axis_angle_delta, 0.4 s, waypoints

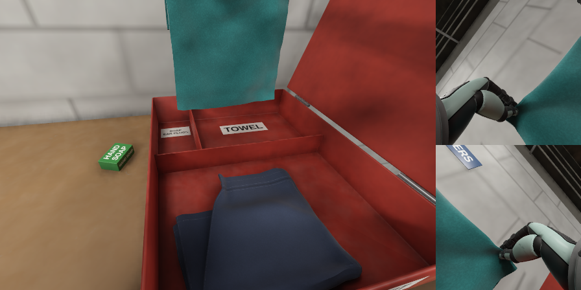R 813 -209 1270, 88 15 -44, 43 8 90, 0, tips 13 33 105, 19 45 106, 4 43 106. L 775 18 1272, 89 15 -44, -44 -3 -90, 0, tips 12 -31 105, 18 -40 105, 3 -41 106. Base. Head -6 17. Camera 277 -13 1195, 79 -9 -61, -9 -99 3

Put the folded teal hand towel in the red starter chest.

right position: -0.1 0.0 0.1; rotation: -0.83 -0.54 -0.10 0.2; thumb: 0.6 4.2 -2.7; index: -0.5 -3.0 -1.9; middle: 0.0 -1.5 -0.9
left position: -0.1 0.0 0.1; rotation: -0.39 -0.76 -0.52 0.1; thumb: 0.7 -4.0 -2.5; index: -0.4 2.6 -1.7; middle: 0.3 1.6 -1.0
base: 0.6 -4.8 -0.7
